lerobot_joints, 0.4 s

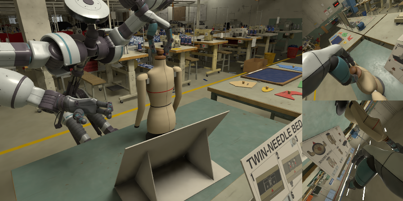R joints 69 104 -67 142 -55 -43 44, 601 -421 264, 91 -42 3, 42 91 0, 71, tips 22 12 153, 30 103 154, 6 103 154. L joints 161 14 -100 99 98 -110 132, 659 -57 458, 1 -1 -100, -58 -82 0, 37, tips 21 -29 153, 30 -86 155, 5 -86 154. Torso joints 333. Base. Camera 1141 -865 593, -52 77 -38, 84 54 -3
{"right_j1.pos": 69.0, "right_j2.pos": 103.7, "right_j3.pos": -66.9, "right_j4.pos": 141.9, "right_j5.pos": -55.1, "right_j6.pos": -42.9, "right_j7.pos": 43.8, "right_grip.pos": 59, "right_thumb_x.pos": 21.7, "right_thumb_y.pos": 12.2, "right_thumb_z.pos": 153.1, "right_index_x.pos": 29.6, "right_index_y.pos": 103.3, "right_index_z.pos": 154.2, "right_middle_x.pos": 6.0, "right_middle_y.pos": 103.3, "right_middle_z.pos": 154.3, "left_j1.pos": 161.0, "left_j2.pos": 13.9, "left_j3.pos": -100.3, "left_j4.pos": 99.2, "left_j5.pos": 98.5, "left_j6.pos": -110.0, "left_j7.pos": 131.7, "left_grip.pos": 31, "left_thumb_x.pos": 21.4, "left_thumb_y.pos": -29.0, "left_thumb_z.pos": 153.3, "left_index_x.pos": 29.9, "left_index_y.pos": -86.5, "left_index_z.pos": 154.6, "left_middle_x.pos": 5.3, "left_middle_y.pos": -86.3, "left_middle_z.pos": 154.1, "t1.pos": 333.5, "forward.pos": 0.0, "left.pos": 0.0, "turn_left.pos": 0.0}

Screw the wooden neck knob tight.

{"right_j1.pos": 69.0, "right_j2.pos": 103.7, "right_j3.pos": -66.9, "right_j4.pos": 141.9, "right_j5.pos": -55.1, "right_j6.pos": -42.9, "right_j7.pos": 43.7, "right_grip.pos": 59, "right_thumb_x.pos": 21.9, "right_thumb_y.pos": 12.1, "right_thumb_z.pos": 153.1, "right_index_x.pos": 29.5, "right_index_y.pos": 103.5, "right_index_z.pos": 154.2, "right_middle_x.pos": 6.0, "right_middle_y.pos": 103.5, "right_middle_z.pos": 154.3, "left_j1.pos": 160.9, "left_j2.pos": 14.0, "left_j3.pos": -100.3, "left_j4.pos": 99.2, "left_j5.pos": 98.5, "left_j6.pos": -110.0, "left_j7.pos": 130.9, "left_grip.pos": 23, "left_thumb_x.pos": 21.4, "left_thumb_y.pos": -34.0, "left_thumb_z.pos": 153.3, "left_index_x.pos": 29.9, "left_index_y.pos": -81.3, "left_index_z.pos": 154.6, "left_middle_x.pos": 5.3, "left_middle_y.pos": -82.4, "left_middle_z.pos": 154.1, "t1.pos": 333.5, "forward.pos": -0.1, "left.pos": 0.1, "turn_left.pos": 0.0}
